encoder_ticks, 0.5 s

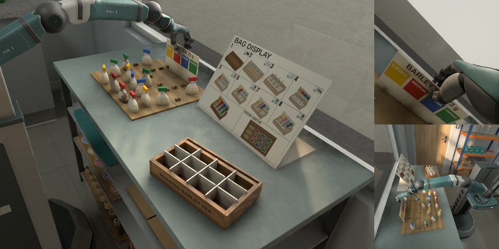R joints 90 56 43 32 -1, 70 -814 133, -1 -21 -98, 1 -98 21, 18, tips 16 30 124, 22 63 126, 4 63 125. Torso joints 473. Base. Camera -1010 -92 642, 67 -48 -57, -55 -83 5
3076,2689,2537,2407,2038,18,16,30,124,22,63,126,4,63,125,473,0,0,2048

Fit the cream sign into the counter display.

3076,2689,2537,2408,2038,3,15,36,124,22,53,125,4,54,125,473,0,0,2048
